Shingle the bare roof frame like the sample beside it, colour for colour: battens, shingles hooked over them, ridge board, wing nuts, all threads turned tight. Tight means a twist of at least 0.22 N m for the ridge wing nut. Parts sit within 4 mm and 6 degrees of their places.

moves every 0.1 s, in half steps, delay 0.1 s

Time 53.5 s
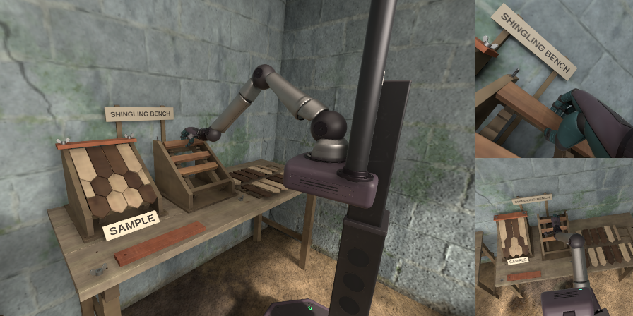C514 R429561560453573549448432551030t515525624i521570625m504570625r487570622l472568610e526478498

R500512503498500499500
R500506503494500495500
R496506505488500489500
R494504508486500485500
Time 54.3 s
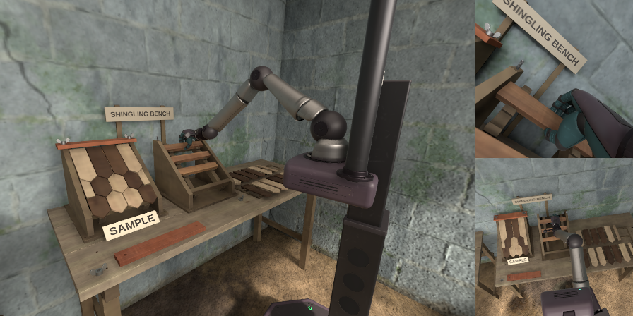C514 R427566562460581542442442557030t515525624i521570625m504570625r487570622l472568610e524479497

hold
Rt502525492i500486496m500493498r500495499
Rt500509498i500495499m500498499r500498500
Rt500499500i500501500m500501500r500501500l500501500
Rt500497500i500503500m500503500r500503500l500504500
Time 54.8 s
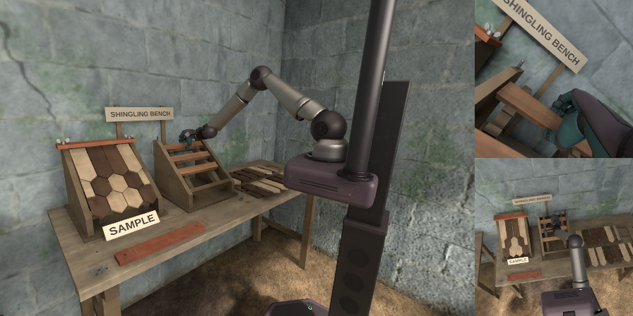C514 R427565562460582542442442558032t515524624i521570625m504571625r487570622l472568610e524479497

Rt500496500i500505500m500505500r500506500l500506500
Rt500493500i500507500m500507500r500507499l500510500
Ri500504500m500503500r500504499
Rt500497500i500501500
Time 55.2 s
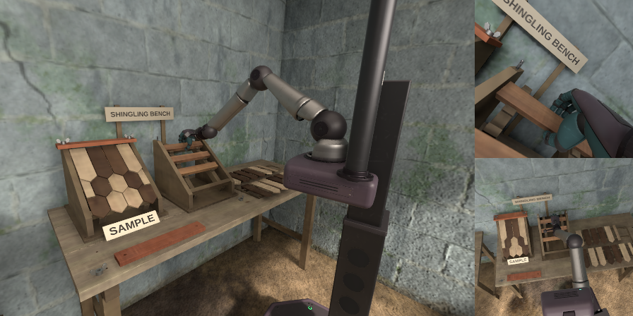C514 R427566562460582542442442558045t515517624i521577625m504577625r487577621l473577610e524479497

hold
Rt500501500
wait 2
R506488495
R514476488e514480498
R526456475
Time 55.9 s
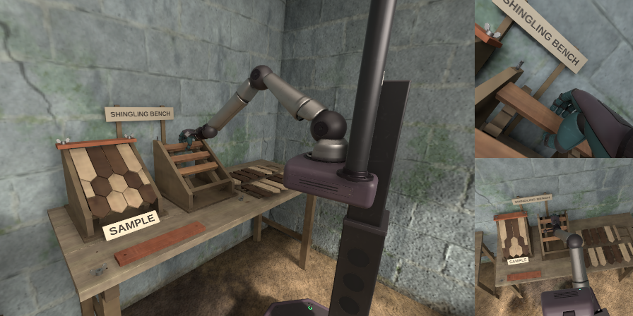C514 R428564561460582542442442558044t515517624i521576625m504576625r487577621l473579610e525478497

R539444464500498500500
R553440445500490497500
R569446431499482492500
R581454421500474487500
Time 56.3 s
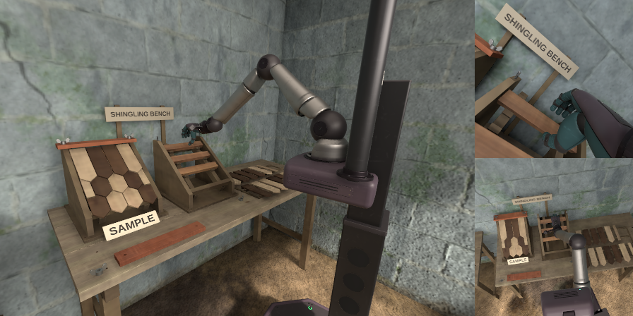C514 R436554553460582540439443555044t515517624i521576625m504576625r487577621l473579610e534465493

R585460416499468484500
R589464414499464484500
R589468414498464483500
R589470414498462483500
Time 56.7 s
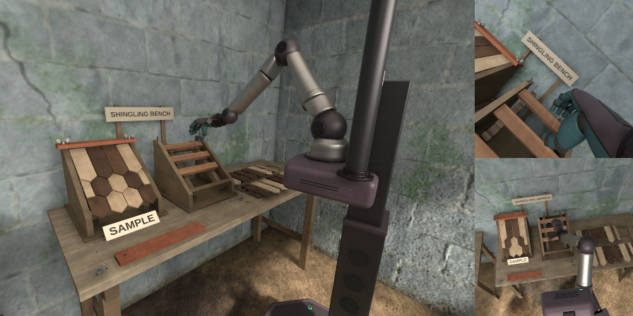C514 R452548537460586532424450541044t515517624i521576625m504576625r487577621l473579610e551453489

R587470413498462483500e618462488
R587470413498462483500e624472490
R587472413499464484500e629482491
R584472418501470486500e622490486
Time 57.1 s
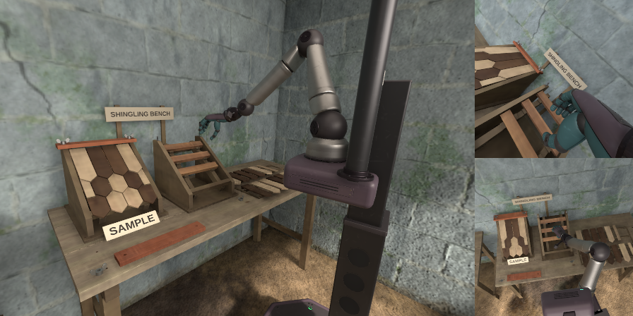C514 R465543523463590523413458525044t515517624i521576625m504576625r487577621l473579610e567447487

R576474425500478490500e610494482
R559478441499486494500e583496482
R540486460498492496500
R521492478
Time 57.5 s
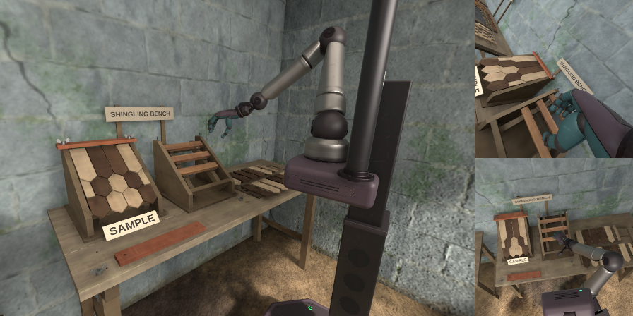C514 R478539510465592519408463513044t515517624i521576625m504576625r487577621l473579610e586445483

hold
hold
hold
hold
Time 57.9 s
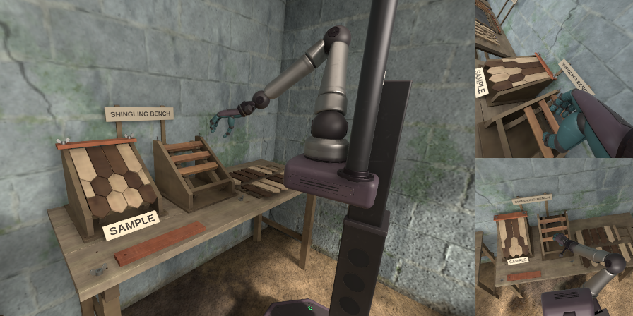C514 R480539509466592518408464512044t515517624i521576625m504576625r487577621l473579610e589445482

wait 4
Rt500499500i500502500
Rt500493502i500509502m501505501r500494498l500499500
Rt500483502i501516502m501515502r501475487l502484497
Rt500476500i502524500m502524501r502465467l506465482
Rt501478497i502520497m502524499r503471451l507462460
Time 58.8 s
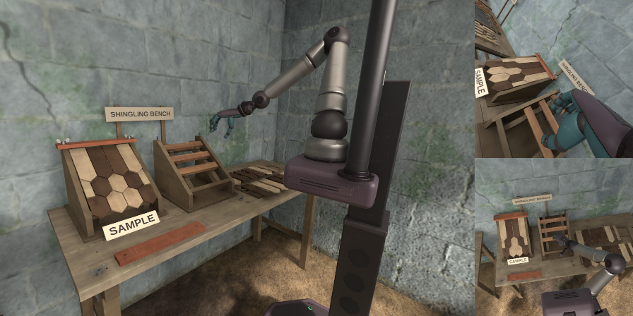C514 R480539509466592518408464512059t515510626i522585627m504582626r487568618l473575609e589445482

Rm502516498r501487459l503478456
Rr501498478l500495471
Rl500501487
Ri500501500m500501500r500500498
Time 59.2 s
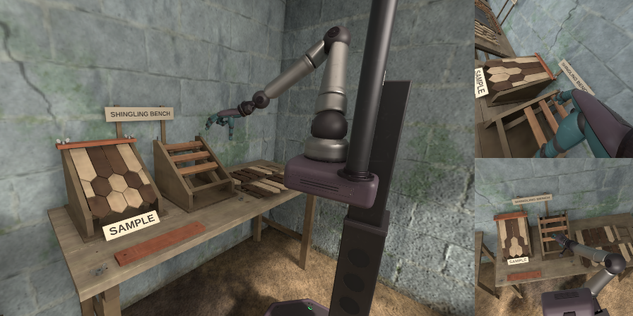C514 R480539509466592518408464512096t515489623i524605624m506605625r490540568l478539564e589445482

Rl501500498
Rl500500499 B501496500
B502487500
B503475500
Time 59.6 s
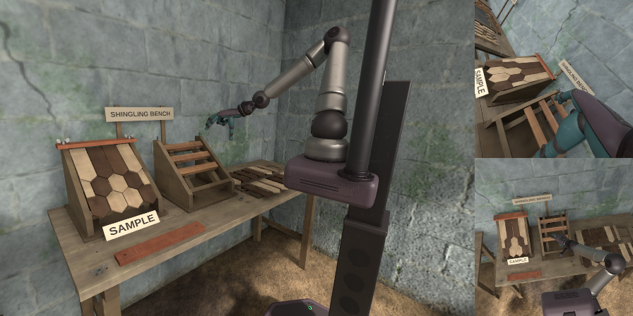C514 R480539509466592518408464512096t516488623i524606624m507606625r490540566l479539560e590445482

B504465501
B505456501
R502498501 B506449500
B507443500
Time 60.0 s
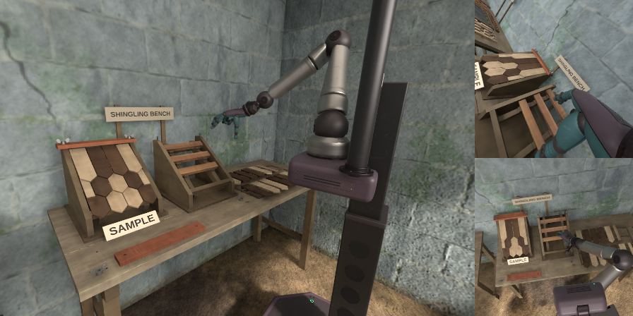C514 R486539521466592518408464512096t516488623i524606624m507606625r490540566l478539560e597445495

B508438501
B508435501
B508435501
B508435501
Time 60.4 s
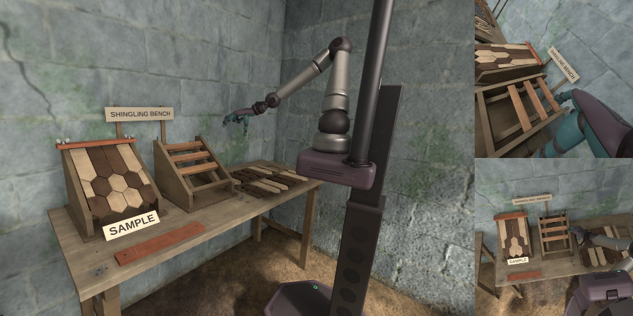C514 R499539545466592518408464512096t516488623i524606624m507606625r490540566l478539560e609445518

B507437500
B507441500
B507447501
B506454501
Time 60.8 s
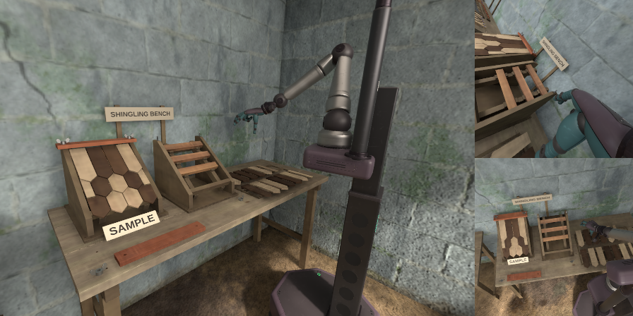C514 R513539570466592518408464512096t516488623i524606624m507606625r490540566l478539560e623445543

B504462500
B503471500
B502481500
hold
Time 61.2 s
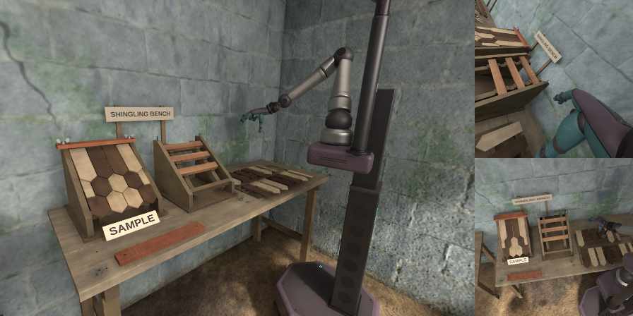C514 R521539585466592518408464512096t516488623i524606624m507606625r490540566l478539560e631445558

hold
hold
hold
hold
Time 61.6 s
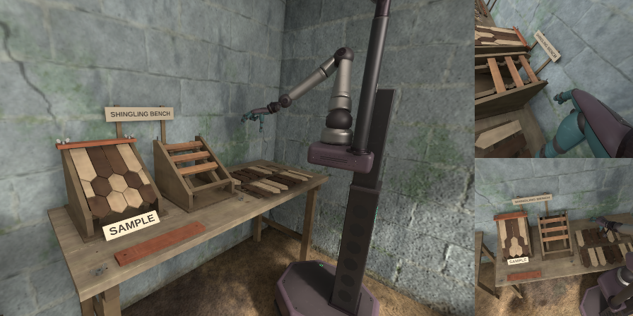C514 R522539586466592518408464512096t516488623i524606624m507606625r490540566l478539560e632445560

hold
hold
hold
R504498491t499506501i500497501m500496500
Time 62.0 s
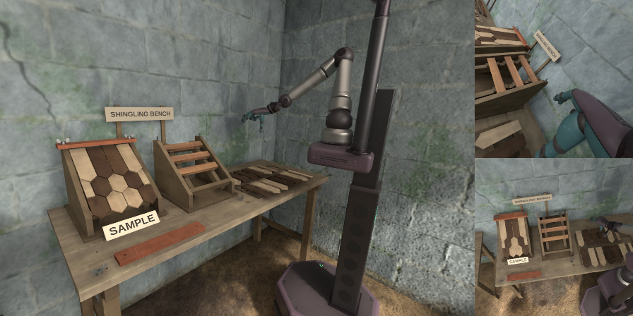C514 R522539586466592518408464512096t516488623i524606624m507606625r490540566l478539560e632445560

R507502480500498500500t499517501i500488501m500488500
R512526464500494497500m500488500
R517556450499488494500t500513500i500488500m500488500
R520584440500476490500i500490500m500489500
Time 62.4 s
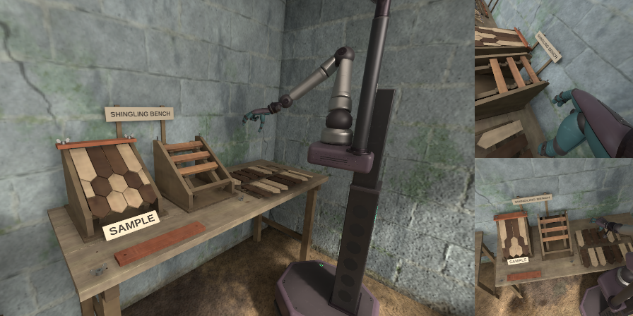C514 R523541582466593517407465510076t515503624i523594625m506595625r490540566l478539560e630444560

R519596437501468486500t501513500i500494501m500494500r500501499l501500499
R518602439500462483500t500501500i500497500m500496500r500501500
R518602439500458480500t500499500i500499500
R519602442500458480500
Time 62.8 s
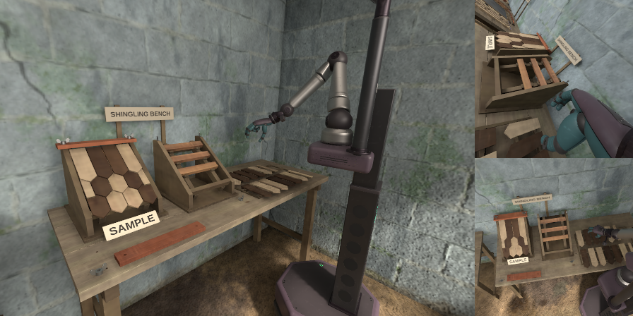C514 R526556573471595512404472494060t515512624i523587626m506587625r490540565l479539559e627449569

R517600443499458482500m500499500
R516602445499458482500
R516602445499458482500
R516604445500458480500
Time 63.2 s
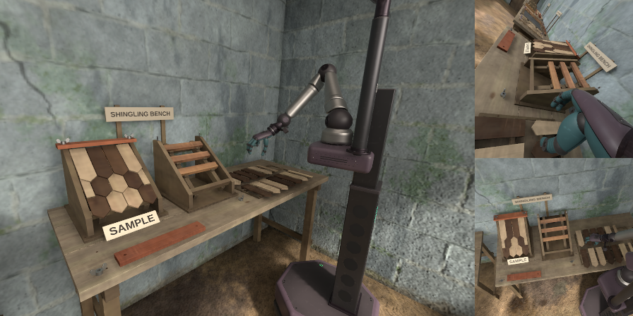C514 R529575562480598505407483469063t515508624i523586626m506586625r490541566l479539559e622464585

R516604445500458480500
R515606446500458480500
R514606448499460482500
R514608451499466484500
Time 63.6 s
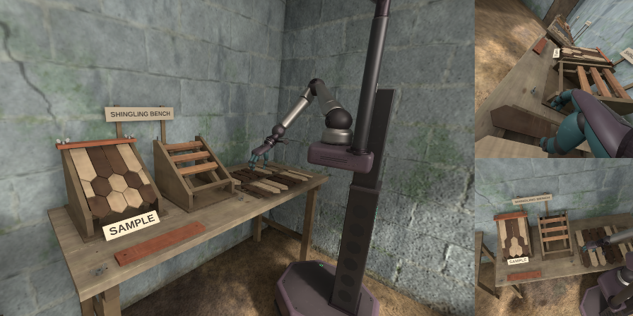C514 R532595552492600501417494445063t515508624i523586626m506586625r490541566l479539559e613482598

R512604457500474490500
R509582467500484493500
R507556480
R503528492
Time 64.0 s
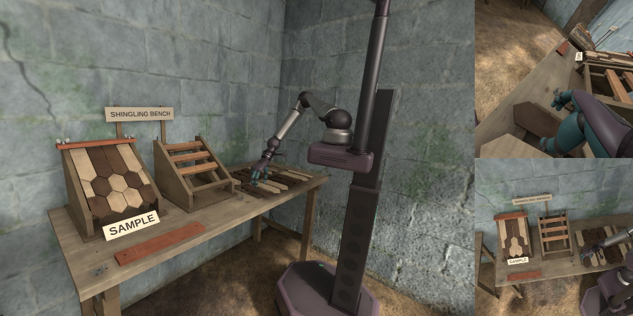C514 R535615544500600500428500430063t515508624i523586626m506586625r490541566l479539559e600500603

R502512497
hold
hold
hold
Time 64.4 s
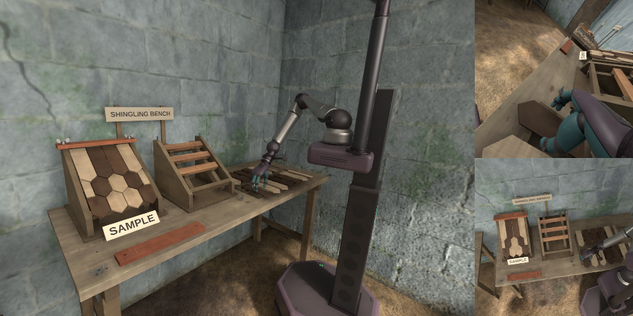C514 R535617543500600500428500430063t515508624i523586626m506586625r490541566l479539559e598500602

R501502498
R501506498
R500514500
R500518500
R500518500
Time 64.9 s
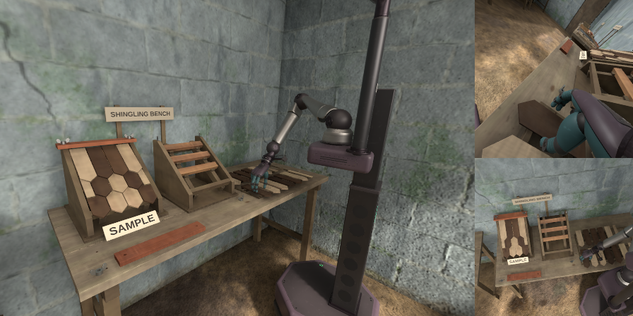C514 R535619543500600500428500430063t515508624i523586626m506586625r490541566l479539559e597502602

R501514498
hold
hold
hold
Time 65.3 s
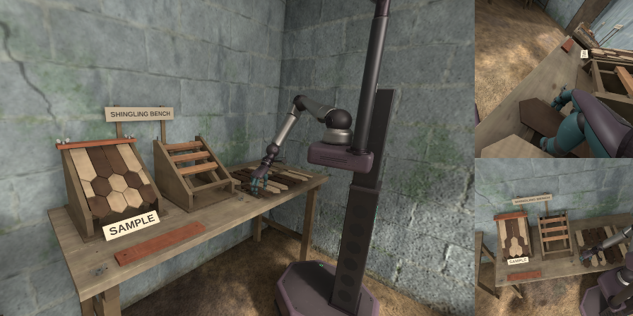C514 R535621543500600500428500430063t515508624i523586626m506586625r490541566l479539559e596503602

Rt500506500i500496500m500495500
Ri500490500
R503500500m500495500
Rt500499500i500501500m500495500
Rm500495500
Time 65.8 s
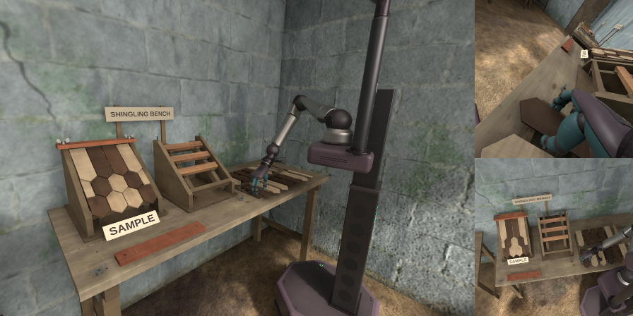C514 R535621543500600500428500430055t515511624i524581626m506582625r490541566l479539559e596503602

R500500500t500505500i500498499m500499499
Rt501513499i500493499m500497499r500500498l500501498
Rt501520498i500490499m500494498r500500497l500500497
R501500498m500492499l501500497
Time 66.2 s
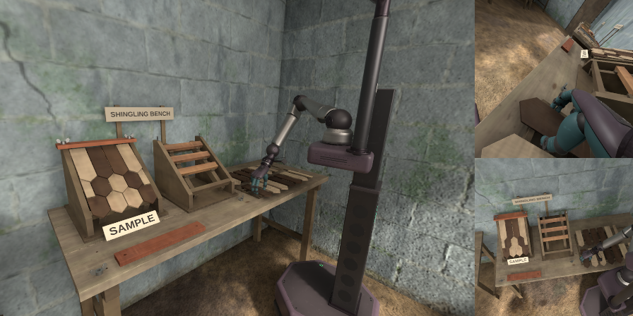C514 R535621544500600500428500430054t515512624i524581625m506581625r490541565l479539558e596503602

Rt501519498i499490499m500491498r500500497l501500497
Rr500500497
Rl500500498
R503498500r500500497l500500498
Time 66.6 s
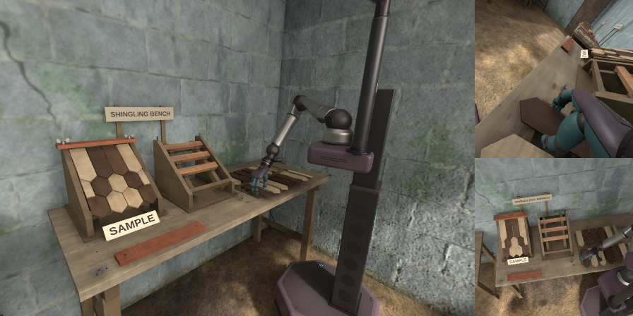C514 R535621543500600500428500430053t515512624i524580625m507580625r490540561l479539555e596503602

R503486500
R501468498r500501497l500501498
R498438496500500503500
R492414494502500504500
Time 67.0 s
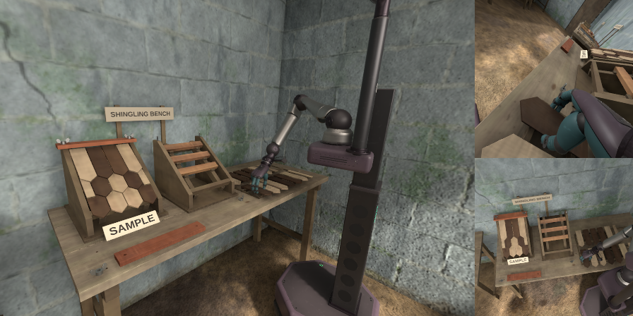C514 R535619543500600500428500430053t515512624i524580625m507580625r490540559l479540553e597501602

R480394487505500506500r500501498l500501499
R467388478507500508500
R449392467510500510500
R435402459512500511500r499502499l500501499
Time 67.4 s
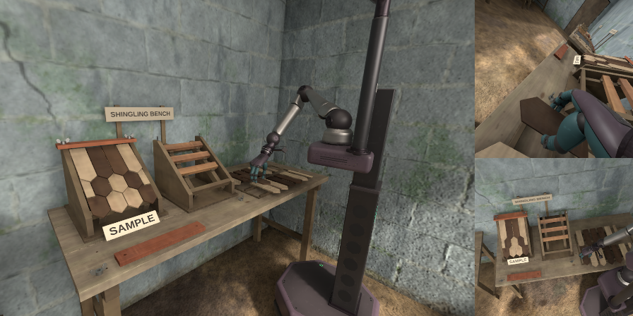C514 R531602542497600503428500431053t515512624i524580625m507580625r490542556l478541552e600487598

R421416451512500511500
R411430446512500511500
R403444443513500512500
R397456444513500512500
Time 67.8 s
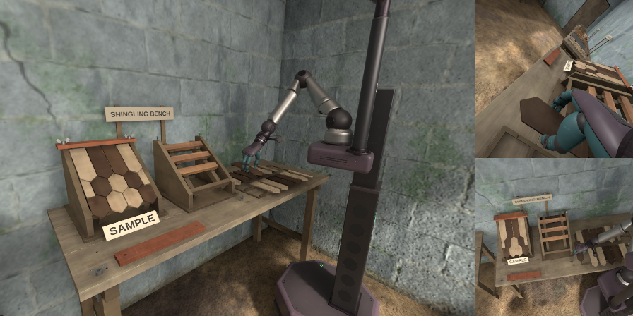C514 R517586534491599510428500430053t515512624i524580625m507580625r489543556l478542551e589469582

R394468441512500514500
R391476442512500514500
R390484440512500514500
R390490440514500515500
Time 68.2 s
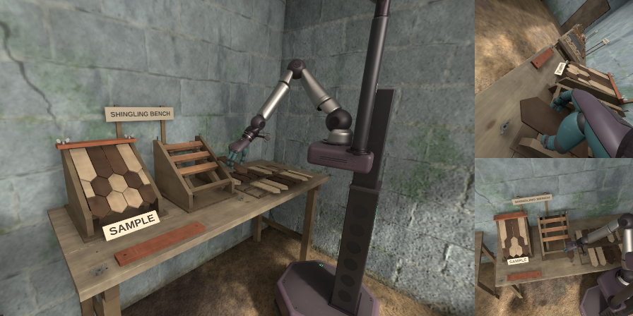C514 R495580523482597518428500430053t515512624i524580625m507580625r489543556l478542551e569460556

R390500443514500515500
R392506444515500514500
R389514448513500512500
R391522452512500511500
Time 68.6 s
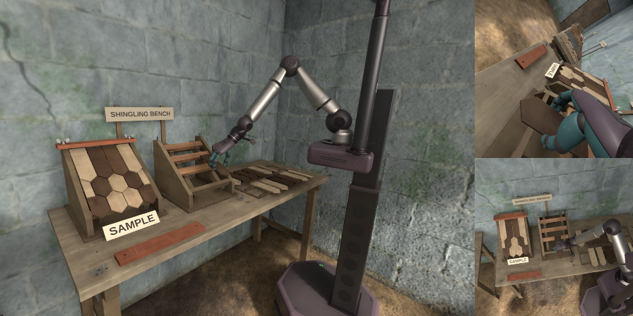C514 R477580514476594525428500431053t515512624i524580625m507580625r489543556l478542551e560461539

R397530458508500509500
R407536468505500506500
R432536484504500505500
R458530496
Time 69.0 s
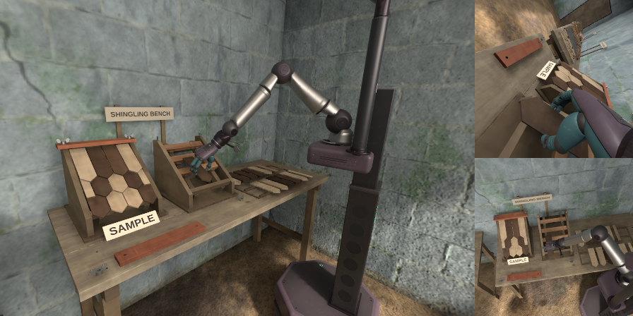C514 R457584505471591530428500431053t515512624i524580625m507580625r489543556l478542551e548471527

R483518502
R495506504
hold
hold
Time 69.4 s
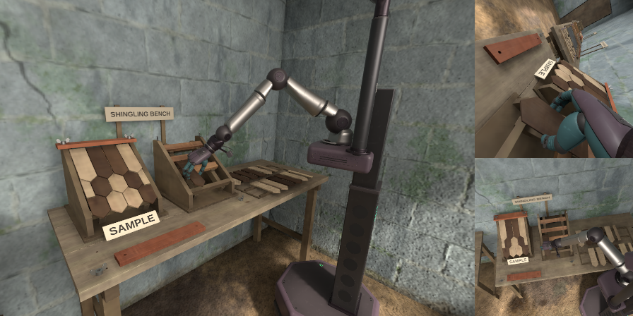C514 R451588505470590531428500430053t515512624i524580625m507580625r489543556l478542551e545477526

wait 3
R504498501
R506498502
hold
hold
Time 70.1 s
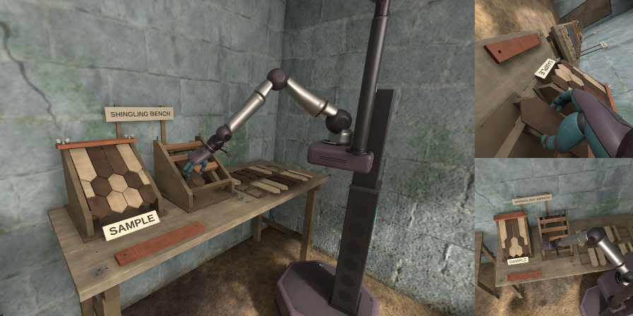C514 R451588505470590531428500430053t515512624i524580625m507580625r489543556l478542551e545477526

hold
R500502503
R499508504500500497500
R497514508
R496518509498498499500
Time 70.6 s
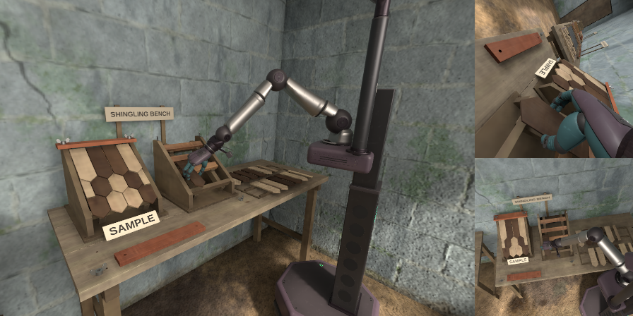C514 R451590506471591531428500431053t515512624i524580625m507580625r489543556l478542551e544479528

R497520508498498499500
R496518505
R502512501
R504508498t501514498i499492499m499494499
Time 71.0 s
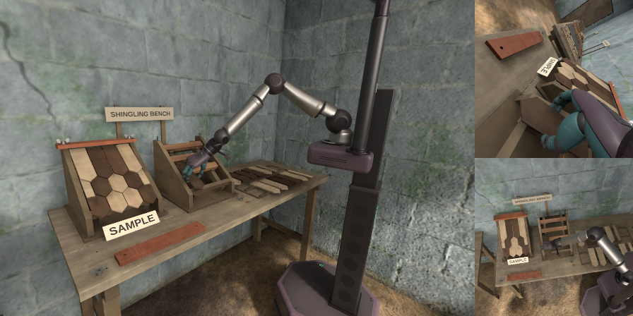C514 R450593507471591530429500430053t515512624i524580625m507580625r489543556l478542551e543482531

R507502498t500505500i500497500m500498500
R505502496t500499500i500501500m500501500
Rt500497500i500503500m500503500
R503498500498500499500t500496500i500505500m500505500
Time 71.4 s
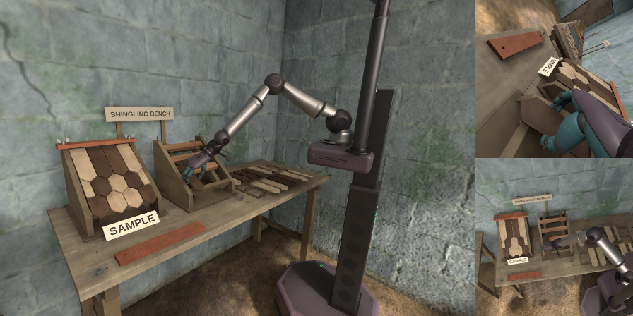C514 R450594506471591530429500430056t515511624i524581625m507582625r489543556l478542551e542482530

hold
Rm500502500r500498504l501499503
Rr500499503l500499503
Rr500498507l501498506
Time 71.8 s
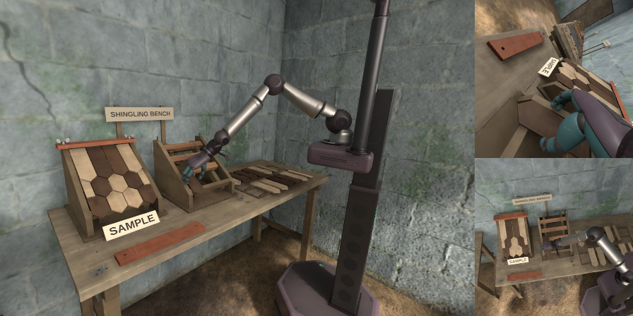C514 R450594506472591529429500430063t515507625i524586625m507586625r490542557l478541552e542483531

R507494498r500500504l500499504
R510484493t500501500r500500504l500500503
R520466497r500500502l500500502
R528448509r500500502
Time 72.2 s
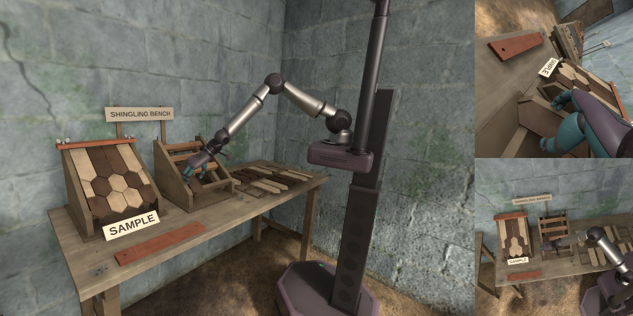C514 R451593505472591529429500430063t515507624i524586625m507586625r490542563l478540557e542482530

R539434531498500499500
R548424556497500498500r500500502l501500501
R554420578495500496500r500499501
R555422591493500492500
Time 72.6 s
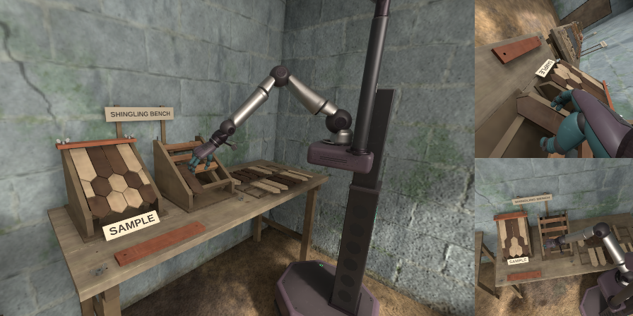C514 R459580514473592528428500430063t515508625i524586625m507586625r490541565l478540559e552470542

R554426598492500491500r500499501l500499501e581494655
R554432602490500490500
R556440606490500490500
R558448610490500490500l501500500
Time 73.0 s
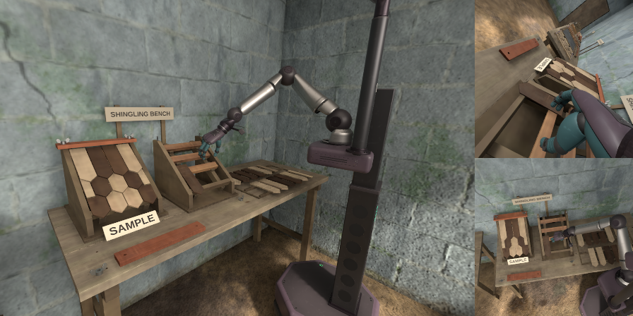C514 R468569529477594524428500430063t515508625i524586625m507586625r490540566l478539560e564469562

R558460613488500489500
R558470616488500489500
R557488617488500489500
R557504617490500490500
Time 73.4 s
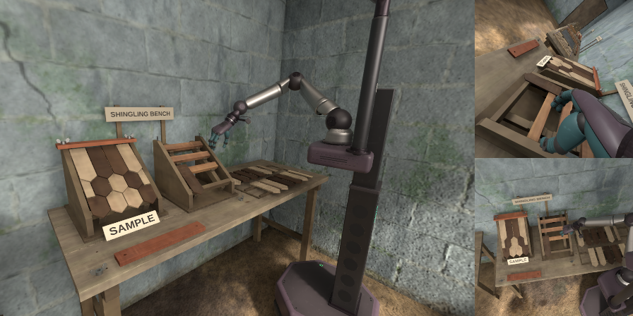C514 R479562552484597517428500430063t515508625i524586625m507586625r490540566l479539559e584476585

R555526613490500490500
R551548605490500490500
R544570595490500490500e536580552
R537588580490500490500e524588545
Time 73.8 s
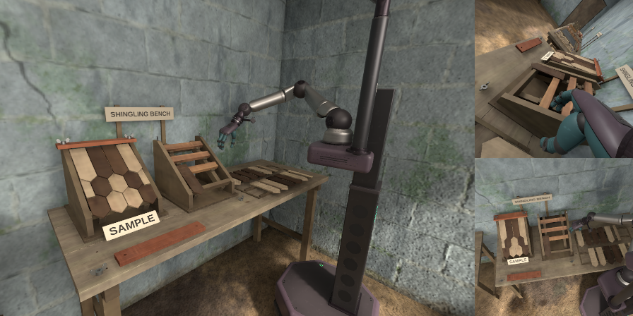C514 R488568569489599511429500430063t515508625i524586625m507586625r490540566l479539559e592484594

R531604565490502490500
R525614554490500490500
R520620540492500491500
R514624528492500491500
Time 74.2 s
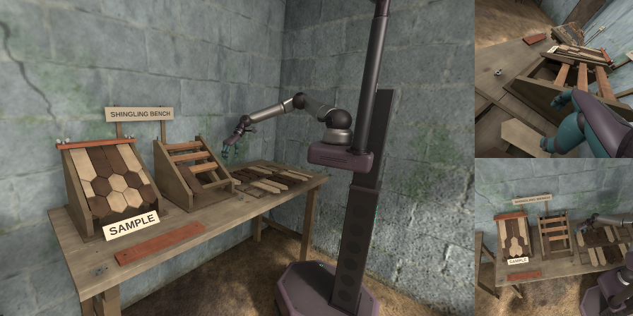C514 R493587581495600504428500430063t515508625i524586625m507586625r490540566l479539559e595500601

R510622517495500494500
R506616512496500495500
R504596505
R503572502
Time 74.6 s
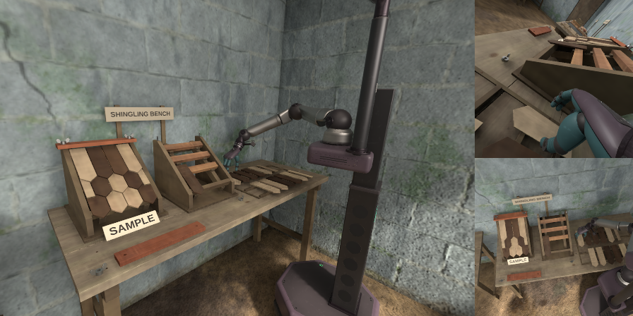C514 R495609584500600500428500430063t515508625i524586625m507586625r490540566l479539559e592516603

R503544500
R503522500
hold
hold
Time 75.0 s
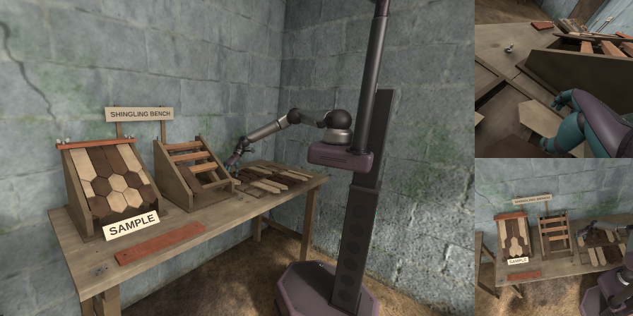C514 R495617585500600500428500430063t515508625i524586625m507586625r490540566l479539559e590523603

hold
hold
hold
R500498497
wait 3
